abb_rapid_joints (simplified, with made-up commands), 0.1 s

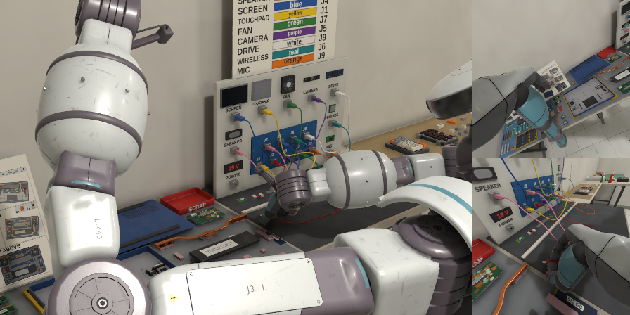R joints 100 38 -85 100 25 -93 149, 859 -182 14, 53 16 -83, 27 -96 -1, 0, tips 25 44 133, 27 70 136, 9 56 79. L joints 129 77 -55 110 86 -98 30, 609 461 482, 0 0 -100, -100 0 0, 119, tips 21 14 152, 30 -130 154, 6 -130 154. Torso joints 381. Base. Camera -397 959 887, 72 -58 -38, -63 -78 1
T_ROB_R: MoveAbsJ [99.7,38.3,-84.8,99.8,24.8,-93.3,148.6], v10, fine, tool0;
T_ROB_R: g_MoveTo 0.0;
T_ROB_R: Set_thumb [24.7,43.8,133.0];
T_ROB_R: Set_index [27.1,69.9,135.5];
T_ROB_R: Set_middle [8.8,55.7,78.8];
T_ROB_L: MoveAbsJ [129.0,77.4,-55.3,109.9,86.2,-97.8,30.4], v10, fine, tool0;
T_ROB_L: g_MoveTo 119.0;
T_ROB_L: Set_thumb [21.5,13.7,151.9];
T_ROB_L: Set_index [29.9,-129.7,153.6];
T_ROB_L: Set_middle [5.8,-130.2,154.5];
Set_torso [380.6];
Set_base [0.0,0.0,0.0];

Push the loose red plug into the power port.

T_ROB_R: MoveAbsJ [100.1,32.9,-83.5,90.4,25.7,-98.0,152.2], v400, fine, tool0;
T_ROB_R: Set_thumb [25.8,51.1,129.8];
T_ROB_R: Set_index [28.5,62.4,131.3];
T_ROB_L: MoveAbsJ [129.0,77.4,-55.3,109.9,86.3,-97.7,30.4], v10, fine, tool0;
Set_base [-0.1,-0.1,0.0];
